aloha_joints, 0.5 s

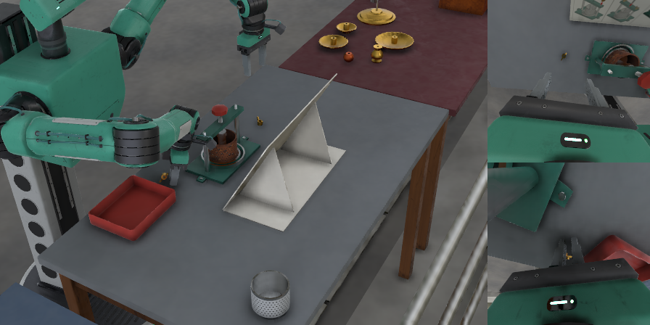R joints 100 4 -112 112 -74 71 -113, 345 50 16, -20 -14 -97, 57 -82 0, 12. L joints -15 122 18 116 -62 78 20, 458 415 226, 0 0 -100, -21 -98 0, 68. Torso joints 522. Camera 1230 -1259 1212, -36 72 -59, 91 41 -5
[-0.254, 2.128, 0.309, 2.029, -1.080, 1.354, 0.348, 0.62, 1.749, 0.063, -1.960, 1.962, -1.295, 1.242, -1.980, 0.11, 0.522]

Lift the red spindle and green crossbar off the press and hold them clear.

[-0.330, 2.345, 0.509, 2.122, -0.902, 1.259, 0.609, 0.62, 1.773, 0.074, -1.942, 1.987, -1.296, 1.240, -1.956, 0.00, 0.522]
